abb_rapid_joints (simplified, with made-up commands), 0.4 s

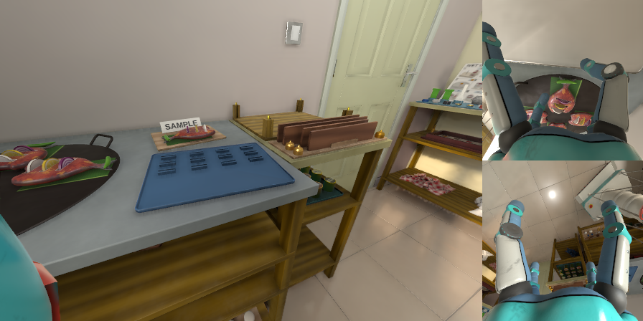R joints 66 98 -28 123 121 -110 -38, 300 -379 313, 0 0 -100, 0 100 0, 126, tips 0 -73 123, 72 0 123, 0 72 123, -72 0 123. L joints -29 103 -129 57 67 81 -28, -234 776 136, 1 1 -100, -45 89 0, 70, tips 0 42 123, 96 0 109, 0 -42 123, -93 0 111. Torso joints 419. Base. Head 40 27. Camera 146 59 221, 68 57 -45, 64 -77 0
T_ROB_R: MoveAbsJ [66.3,98.0,-27.5,122.8,121.5,-110.1,-38.3], v10, fine, tool0;
T_ROB_R: g_MoveTo 126.1;
T_ROB_R: Set_thumb [0.0,-72.6,123.2];
T_ROB_R: Set_index [72.4,0.0,123.3];
T_ROB_R: Set_middle [0.0,72.4,123.3];
T_ROB_R: Set_ring [-72.4,0.0,123.3];
T_ROB_L: MoveAbsJ [-29.2,103.3,-128.8,57.4,67.4,81.0,-27.9], v10, fine, tool0;
T_ROB_L: g_MoveTo 70.0;
T_ROB_L: Set_thumb [0.0,41.8,123.2];
T_ROB_L: Set_index [96.0,0.0,108.6];
T_ROB_L: Set_middle [0.0,-41.7,122.9];
T_ROB_L: Set_ring [-93.1,0.0,111.3];
Set_torso [419.3];
Set_base [0.0,0.0,0.0];
Set_head [40.0,27.0];

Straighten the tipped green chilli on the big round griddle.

T_ROB_R: MoveAbsJ [66.3,98.0,-27.5,122.8,121.4,-110.0,-38.4], v10, fine, tool0;
T_ROB_R: Set_index [72.3,0.0,123.3];
T_ROB_L: MoveAbsJ [-28.4,104.2,-128.4,58.4,66.9,80.2,-28.1], v10, fine, tool0;
T_ROB_L: g_MoveTo 60.5;
T_ROB_L: Set_thumb [0.0,33.8,123.2];
T_ROB_L: Set_index [95.9,0.0,108.7];
T_ROB_L: Set_middle [0.0,-33.7,122.9];
T_ROB_L: Set_ring [-96.1,0.0,108.4];
Set_base [0.0,0.1,0.0];
